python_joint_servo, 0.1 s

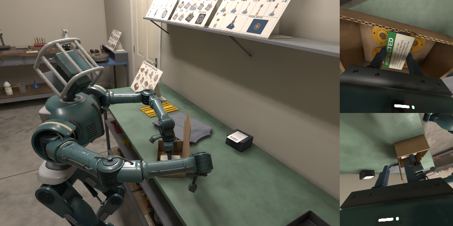R joints 94 33 -90 44 136 -90 -79, 600 -194 159, -9 70 -71, -100 -6 6, 40. L joints 92 14 -96 83 -94 82 -109, 505 12 39, 11 0 -99, -3 100 0, 57. Torso joints 351. Base. Camera 509 -919 781, -2 89 -45, 100 4 4
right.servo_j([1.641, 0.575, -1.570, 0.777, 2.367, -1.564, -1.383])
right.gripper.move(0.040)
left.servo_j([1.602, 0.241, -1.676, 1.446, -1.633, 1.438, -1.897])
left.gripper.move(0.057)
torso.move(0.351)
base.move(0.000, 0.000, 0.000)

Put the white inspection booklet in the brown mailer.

right.servo_j([1.641, 0.576, -1.569, 0.778, 2.368, -1.564, -1.383])
left.servo_j([1.574, 0.245, -1.690, 1.445, -1.655, 1.408, -1.897])
left.gripper.move(0.072)
